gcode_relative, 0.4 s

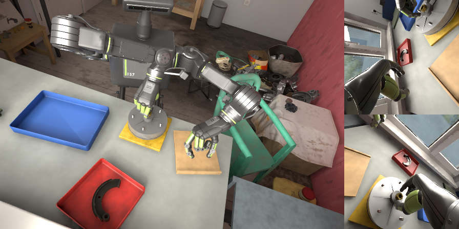R 331 45 114, -1 1 -100, 92 -39 -1, 17, tips 15 24 124, 15 70 125, 6 43 74, -10 40 66, -22 39 59. L 539 214 173, 54 -1 -84, 2 100 0, 42, tips 15 -18 125, 24 -75 125, 7 -76 125, -10 -40 66, -22 -39 60. Base. Camera 853 12 733, -64 16 -76, 4 99 16

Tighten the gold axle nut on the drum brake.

T1 G91 G1 X1.0 Y-0.3 Z0.1 A0.1 B-0.2 C45.9 S17.6
T2 G91 G1 X0.1 Y-0.2 Z0.0
